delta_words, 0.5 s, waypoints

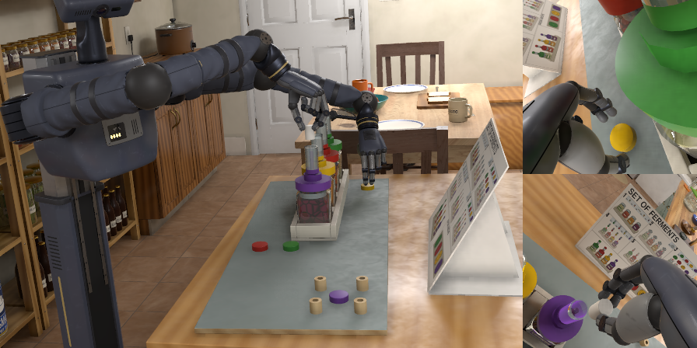R 81 379 1705, 0 100 0, 100 0 -6, 14, tips 14 32 124, 25 62 126, 6 60 125, -10 42 56, -22 41 51. L 256 621 2046, 0 100 0, 1 0 100, 50, tips 15 -14 125, 24 -80 126, 7 -79 126, -10 -40 66, -21 -39 60. Base. Camera 669, -2 28 96, 100 8 0

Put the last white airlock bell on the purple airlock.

R right 1 down 9 away 16 tipaway 0 close 14t502513496i498492497m500496499r500500500l500500500 L near 1 tipaway 0 open 1t500501500i500500500m500500500r500500500l500500500 B500500500
